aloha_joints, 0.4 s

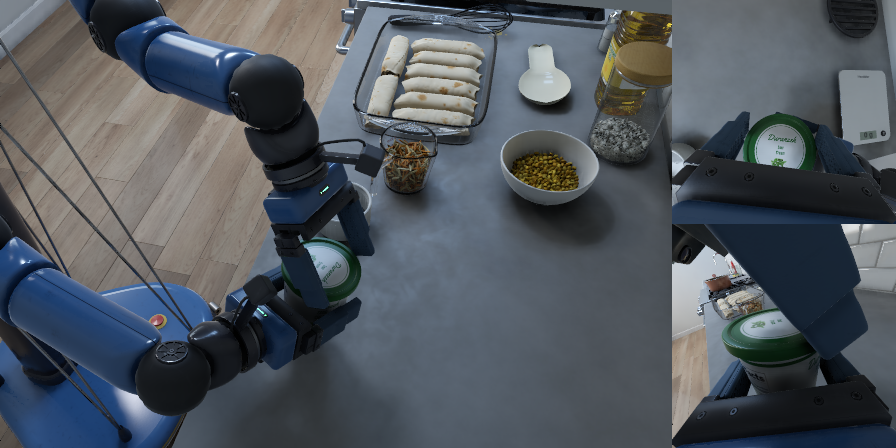R joints 17 23 70 74 -78 97, 658 -174 94, 48 84 -27, 86 -50 -2, 82. L joints -34 51 55 0 -79 -162, 682 -186 155, 38 -25 -89, -30 -94 13, 92. Torso joints 745. Camera 808 -623 724, -19 65 -73, 97 25 -3
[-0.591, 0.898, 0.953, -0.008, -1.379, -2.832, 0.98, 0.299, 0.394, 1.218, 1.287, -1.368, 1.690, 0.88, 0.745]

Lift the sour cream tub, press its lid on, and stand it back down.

[-0.595, 0.878, 0.955, -0.011, -1.354, -2.828, 0.88, 0.297, 0.394, 1.228, 1.289, -1.369, 1.680, 0.76, 0.746]
